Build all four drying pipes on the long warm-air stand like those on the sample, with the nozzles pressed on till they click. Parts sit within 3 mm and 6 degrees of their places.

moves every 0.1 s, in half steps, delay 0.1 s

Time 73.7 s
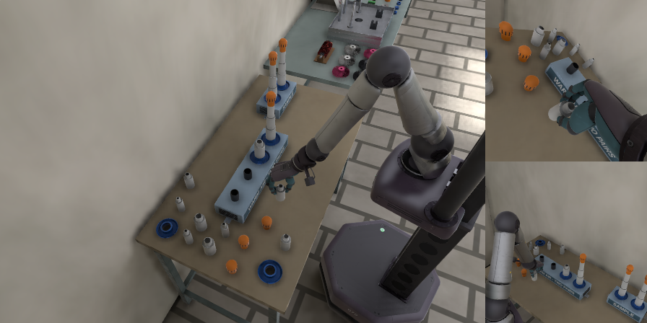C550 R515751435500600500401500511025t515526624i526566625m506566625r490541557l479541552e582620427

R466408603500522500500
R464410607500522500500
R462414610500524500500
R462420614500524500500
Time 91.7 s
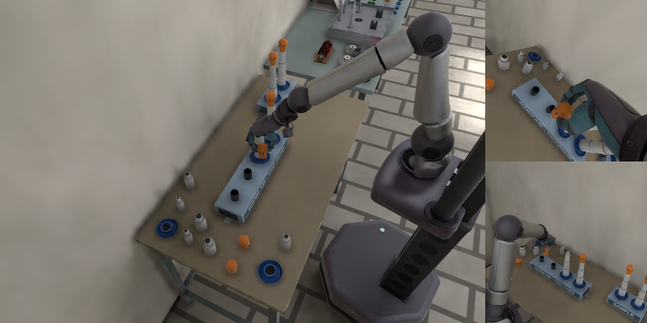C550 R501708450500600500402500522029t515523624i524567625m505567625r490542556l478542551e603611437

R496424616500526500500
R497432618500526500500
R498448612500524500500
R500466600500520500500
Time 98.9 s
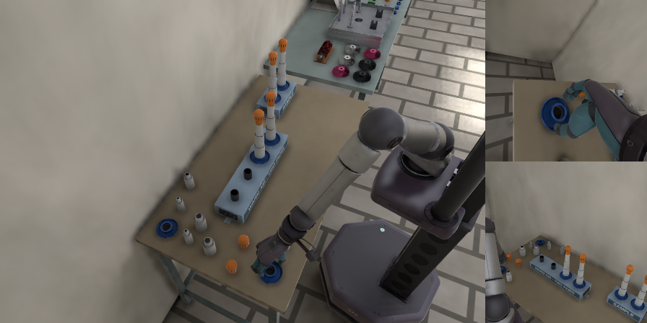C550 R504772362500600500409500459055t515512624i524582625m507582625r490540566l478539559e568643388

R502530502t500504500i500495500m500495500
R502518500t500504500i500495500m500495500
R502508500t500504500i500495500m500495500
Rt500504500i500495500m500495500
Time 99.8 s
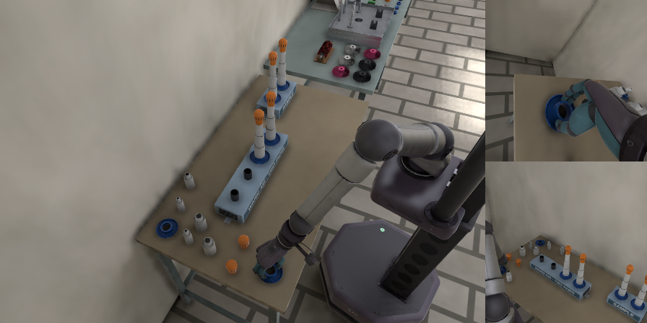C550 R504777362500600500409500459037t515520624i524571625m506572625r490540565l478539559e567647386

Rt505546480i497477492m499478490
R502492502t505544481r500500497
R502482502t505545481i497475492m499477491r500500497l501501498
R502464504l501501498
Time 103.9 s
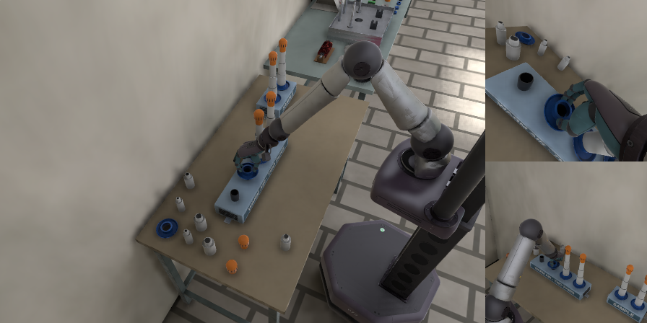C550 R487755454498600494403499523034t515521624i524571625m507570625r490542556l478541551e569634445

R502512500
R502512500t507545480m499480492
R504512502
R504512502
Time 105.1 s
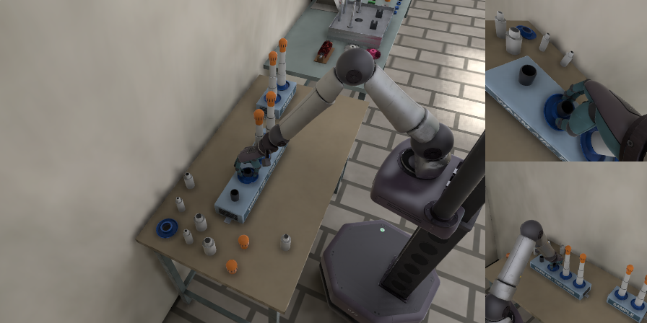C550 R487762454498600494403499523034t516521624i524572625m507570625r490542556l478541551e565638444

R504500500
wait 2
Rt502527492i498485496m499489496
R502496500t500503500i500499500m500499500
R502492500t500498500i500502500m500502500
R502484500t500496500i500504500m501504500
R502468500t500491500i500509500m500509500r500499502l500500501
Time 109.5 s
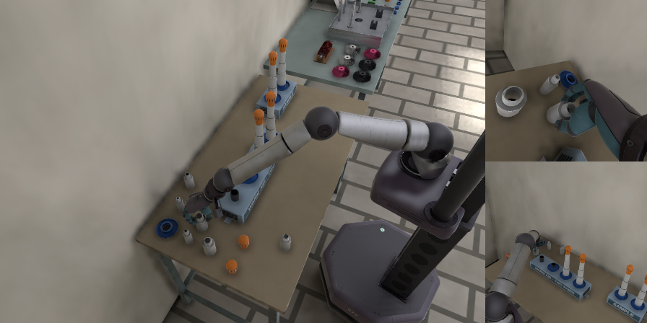C550 R442769408500600500400500495034t515520624i524569626m506569625r490540564l478539558e545673428

R504482500t503534489i498483495m500486494r500500497
R502462500t503535488i498480494m500484494r500500497l501501497
R504446502t503535488m500483494
R512426512500502500500t503537487m499483493r500500497l500501498
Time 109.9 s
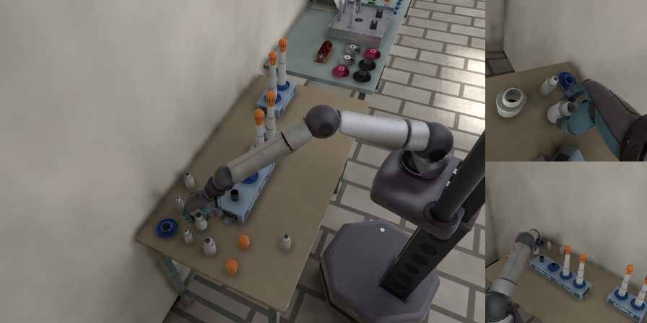C550 R442763408500600500400500495033t515521624i525569625m506569625r490540561l479540555e546669428

R527414523500504500500t504537486i497480494m499482493r500501497l500500498
R544408542500508500500t504538485i496479493l500500498
R560414558500510500500t504539485m500481492r500501497l500501498
R575426571500512500500t505541483i496477492m500480491l500501498
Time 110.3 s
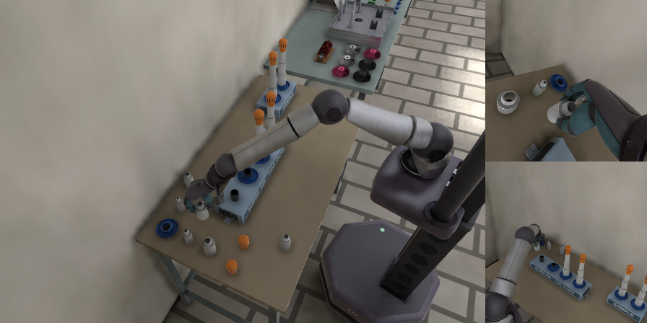C550 R448750414500600500400500499033t515521624i524569625m506569625r490541558l478540553e552655431

R581438579500514500500t505545480i497475491m500478490r500501498
R587452585500516498500i497474491m499477490l500501499
R587460587500516498500t506545480r500501499
R589468589500516498500r500501499
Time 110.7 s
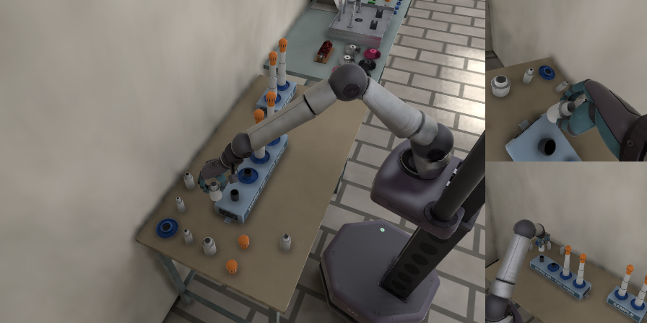C550 R461741428500600500400500508032t514522624i526568625m506569625r490542556l478542551e562639436

R591474589500516500500
R593484588500516500500
R591492589500516500500
R583502581500514498500
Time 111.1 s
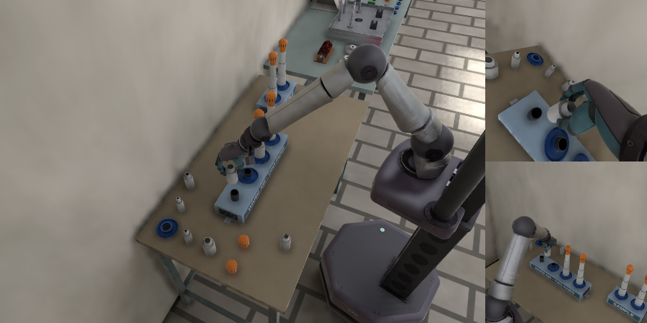C550 R478738445499600500402499518032t514522624i526568625m506569625r490543556l478542551e572629439

R571510569500512498500
R552516550500510498500t507546479i494475491
R535520533
R519514515
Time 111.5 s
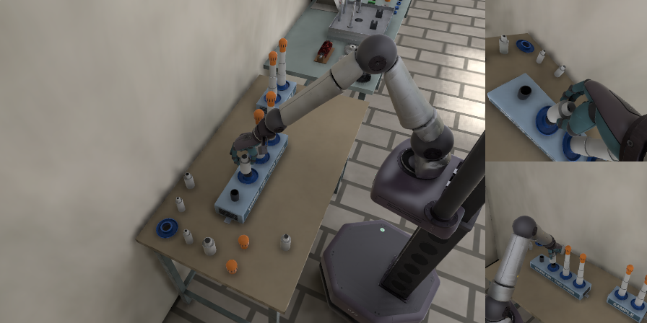C550 R487741453500600500403500523032t515522624i524569626m506569625r490543556l478542551e576626441

hold
hold
R502498500
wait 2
R502502500500500502500
R502508502
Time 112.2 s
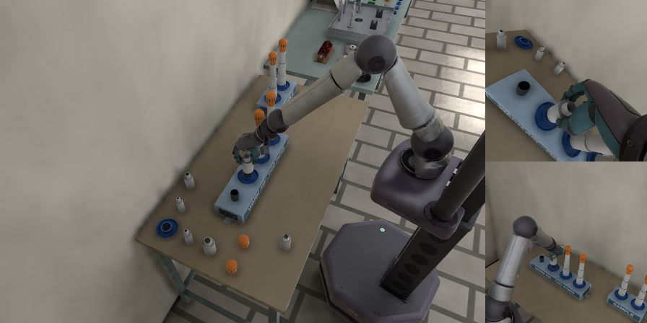C550 R487742453501600500403501523032t515522624i524569626m506569625r490543556l478542551e576627441

R502512502498500504500
R502512502
R502512502
R502512500
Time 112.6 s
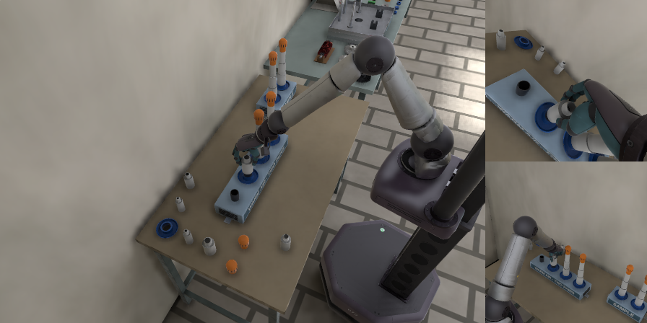C550 R487744454499600499403499523032t515522624i524569626m506569625r490543556l478542551e575628442

R502512500
R502512500
R502512500
R502512500
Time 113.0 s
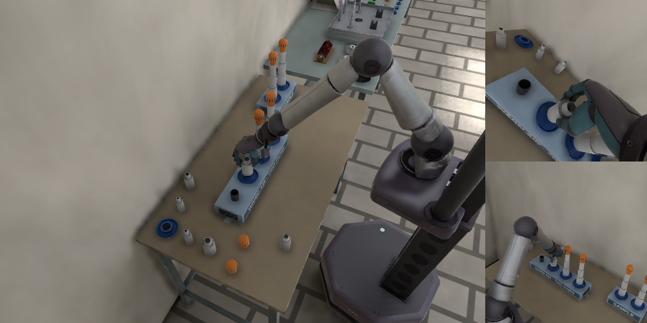C550 R487746454499600499403499523032t515522624i524569626m506569625r490543556l478542551e573629441

R502512500
R502512500
R504510500
R502506500
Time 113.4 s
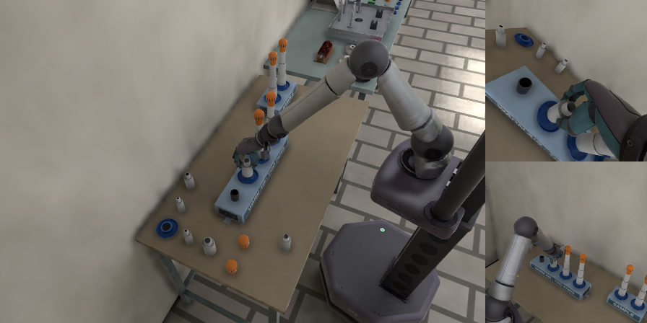C550 R487749454499600499403499523032t515522624i524569626m506569625r490543556l478542551e572630441

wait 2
Rt504534489i497481494m500484494
R504498500t501510498i499494499m500495499
R504494500t500499500i500501500m500501500
R504488500t500497500i500503500m500503500
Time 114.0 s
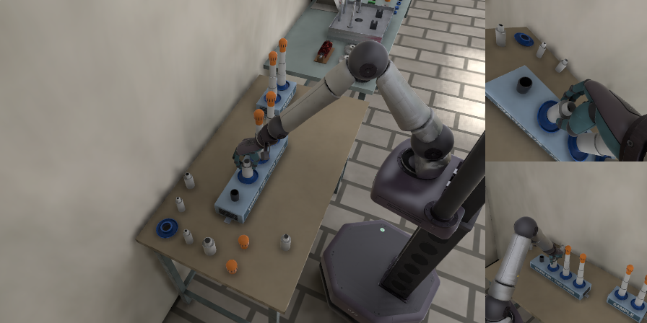C550 R487749454499600499403499523035t515520624i524570626m505570626r490543556l478542551e572630441

R502472500t500495500i500505500m500505500r500500501
R502454500t500487499i499515499m500516499r500497503l500499501
R508434492500498500500t500490499i499512499m501513499r500498506l501498505
R515422477500494500500t500495500i500507500m501507500r500499504l500498504
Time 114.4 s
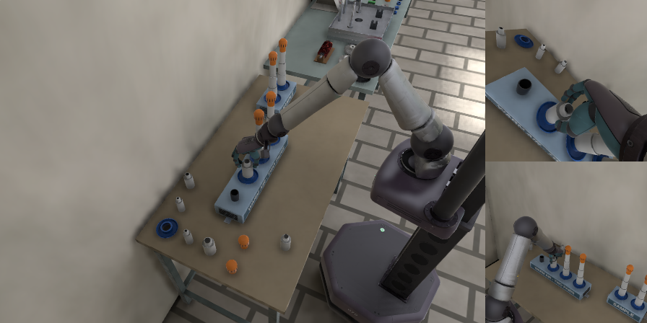C550 R487743453499600499403499523059t515509624i524583625m506583625r490540559l478541552e575627441

R528432445500488500500t500501500r500500503l501499506
R543454414500480500500i500499500r500500502
R552484392500476500500m500499500l501499504
R556506386500474498500r500500502l500500502
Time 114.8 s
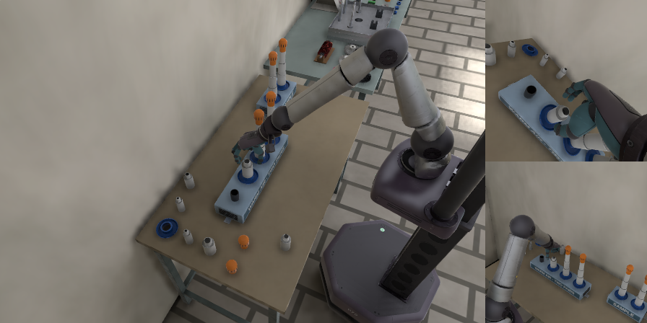C550 R491734444499600499401499516058t515510624i524583625m506583625r490541562l479540558e584620438

R556522386500474498500r500500502l500500501
R554532388500474498500r500500502
R554538388500474500500r500500502
R554542388500474500500
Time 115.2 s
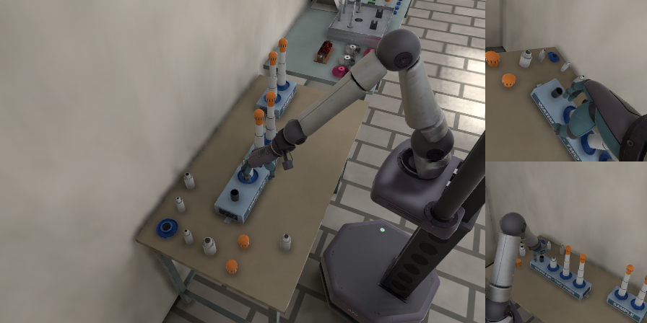C550 R501739422500600499400500499058t515510624i524583625m506583625r490540565l479539559e585619429

R554546390500474500500
R554548392500476500500e489512412
R554550394502476500500e488518406
R552550394502476500500e490522404
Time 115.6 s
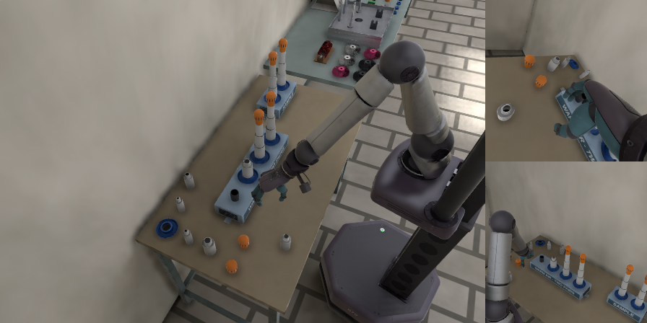C550 R510747403500600499401500484058t515510624i524583625m506583625r490540566l479539559e583620415

R548548404500478500500e491524416
R541542418500480500500
R532534439500486500500
R522522455500490500500
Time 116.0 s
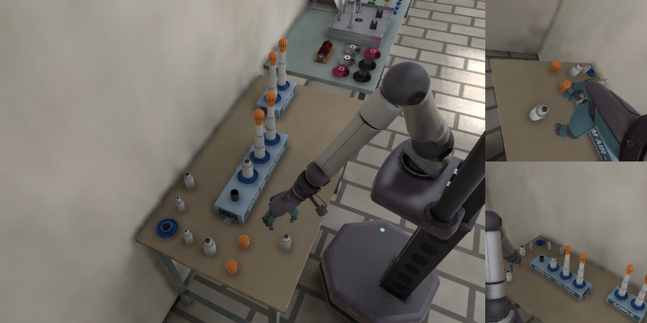C550 R516754390500600500404500473058t515510624i524583625m506583625r490540566l479539559e582624402

R515514475
hold
hold
hold
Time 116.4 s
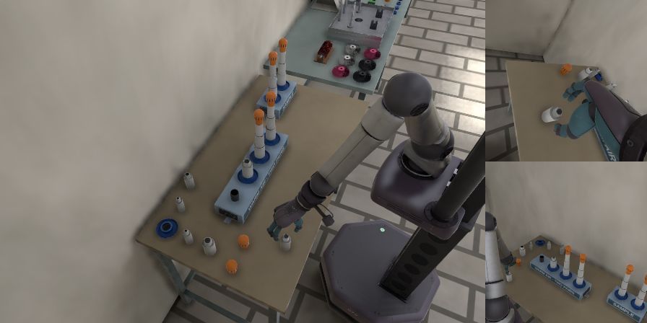C550 R519756385500600500405500470058t515510624i524583625m506583625r490540566l479539559e582625399

R502518502t500506500i500495500m500495500
R502538500
R502556500i500495500m500495500
R500558500t500504500i500495500m500495500
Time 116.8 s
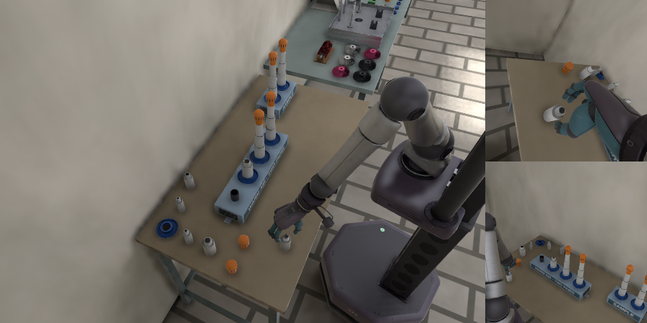C550 R519763385500600500405500470047t515516624i524578625m506578625r490540566l479539559e579629396

R502548502t500504500i500495500m500495500
R502534502i500495500m500495500
R502518500t500503500i500495500m500495500
Rt500503500i500495500m500495500
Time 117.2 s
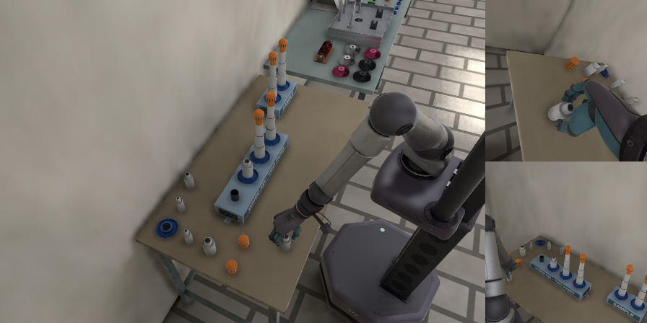C550 R519769385500600500405500470038t515519624i524572625m506572625r490540566l479539559e574634393

Rt500503500i500495500m500495500
Rt500504500i500495500m500495500
Ri500495500m500495500
Rt500499500i500495500m500499500
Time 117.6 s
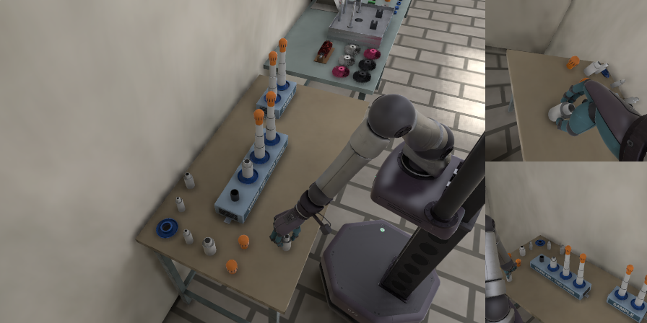C550 R518769385500600500405500470030t515522624i524567625m506567626r490540566l479539559e574635392

Rt500508499i500497499m500496498
R502498502t502527493i498489497m499488495r500500498l500500498
R502492502t504542483i497483493m499481491r500500497
R502482502t503533489i498486495m499485494l501500497
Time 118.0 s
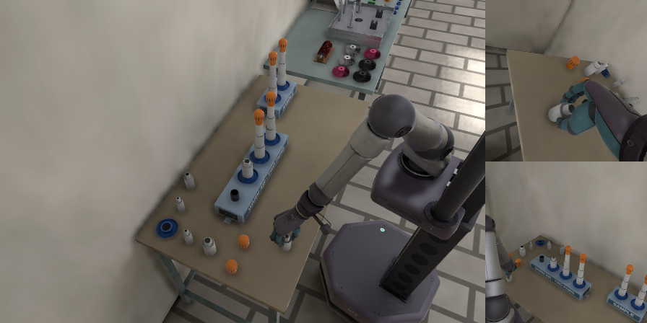C550 R518768385500600500405500470026t515525624i523565625m506566625r490540564l478539558e574634393

R500464502t503533488i498483494m500482493r500500497
R498448508t503533488i498482494r500500497l501501498
R493428522500504500500t504534487l500500498
R485416539500508500500t504536486i497482494m499481492r500500497l500500498
